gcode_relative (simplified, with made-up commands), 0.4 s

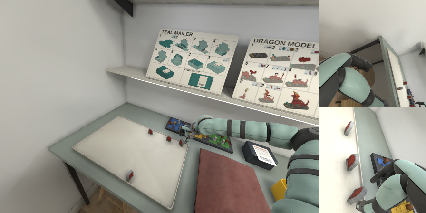R 483 -461 67, 0 0 -100, 99 -13 0, 28, tips 13 11 105, 12 67 106, 5 36 62. L 164 295 115, 35 -92 15, -85 -24 47, 81, tips 13 10 103, 18 -89 104, 3 -90 105. Base. Head -33 18. Camera 195 -51 524, 71 -51 -49, -52 -84 12

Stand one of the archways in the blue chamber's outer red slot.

T1 G91 G1 X0.2 Y0.5 Z-12.9 A0.0 B0.0 C-1.2 S19.8
T1 M100 (thumb) -0.1 6.1 0.1
T1 M100 (index) 1.1 -6.2 0.0
T2 G91 G1 X-0.2 Y0.3 Z-0.1
